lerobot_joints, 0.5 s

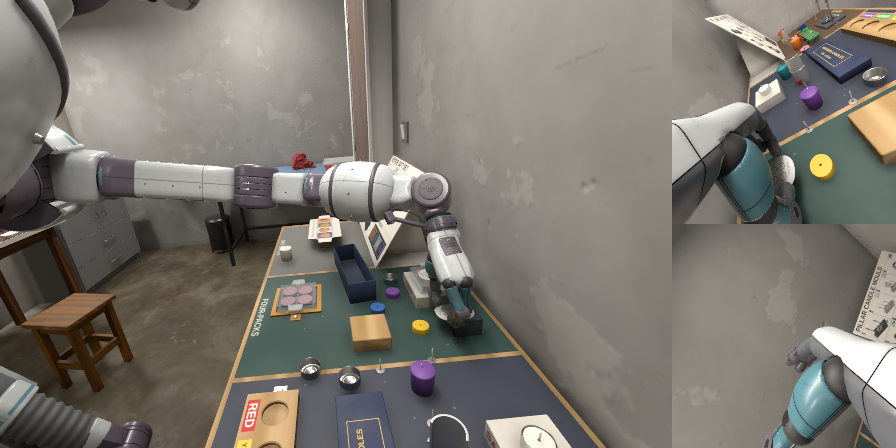R joints 97 57 -31 132 -147 89 -30, 712 -262 558, 85 52 -5, 50 -84 -21, 119, tips 21 -14 152, 30 130 154, 6 130 155. L joints 106 7 -76 43 107 -70 -65, 901 -108 36, 1 -3 -100, 6 100 -3, 24, tips 24 -27 133, 25 -88 135, 9 -54 86. Torso joints 419. Camera 609 -574 438, 16 93 -34, 98 -20 -8
{"right_j1.pos": 97.1, "right_j2.pos": 56.7, "right_j3.pos": -31.4, "right_j4.pos": 131.9, "right_j5.pos": -146.9, "right_j6.pos": 88.9, "right_j7.pos": -29.9, "right_grip.pos": 100, "right_thumb_x.pos": 21.3, "right_thumb_y.pos": -13.6, "right_thumb_z.pos": 151.9, "right_index_x.pos": 29.9, "right_index_y.pos": 129.6, "right_index_z.pos": 153.6, "right_middle_x.pos": 5.8, "right_middle_y.pos": 130.2, "right_middle_z.pos": 154.5, "left_j1.pos": 105.9, "left_j2.pos": 7.2, "left_j3.pos": -75.9, "left_j4.pos": 43.5, "left_j5.pos": 106.8, "left_j6.pos": -69.7, "left_j7.pos": -65.5, "left_grip.pos": 20, "left_thumb_x.pos": 24.3, "left_thumb_y.pos": -27.2, "left_thumb_z.pos": 133.4, "left_index_x.pos": 25.0, "left_index_y.pos": -88.2, "left_index_z.pos": 134.8, "left_middle_x.pos": 8.9, "left_middle_y.pos": -54.3, "left_middle_z.pos": 86.1, "t1.pos": 419.1}

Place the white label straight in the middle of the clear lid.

{"right_j1.pos": 97.1, "right_j2.pos": 56.8, "right_j3.pos": -31.4, "right_j4.pos": 131.9, "right_j5.pos": -146.9, "right_j6.pos": 88.8, "right_j7.pos": -29.9, "right_grip.pos": 100, "right_thumb_x.pos": 21.2, "right_thumb_y.pos": -13.5, "right_thumb_z.pos": 151.9, "right_index_x.pos": 30.0, "right_index_y.pos": 129.5, "right_index_z.pos": 153.6, "right_middle_x.pos": 5.7, "right_middle_y.pos": 130.2, "right_middle_z.pos": 154.5, "left_j1.pos": 106.2, "left_j2.pos": 7.1, "left_j3.pos": -75.8, "left_j4.pos": 43.4, "left_j5.pos": 106.8, "left_j6.pos": -70.1, "left_j7.pos": -64.6, "left_grip.pos": 18, "left_thumb_x.pos": 24.3, "left_thumb_y.pos": -28.7, "left_thumb_z.pos": 133.3, "left_index_x.pos": 24.7, "left_index_y.pos": -88.4, "left_index_z.pos": 134.7, "left_middle_x.pos": 8.9, "left_middle_y.pos": -54.3, "left_middle_z.pos": 88.3, "t1.pos": 419.1}
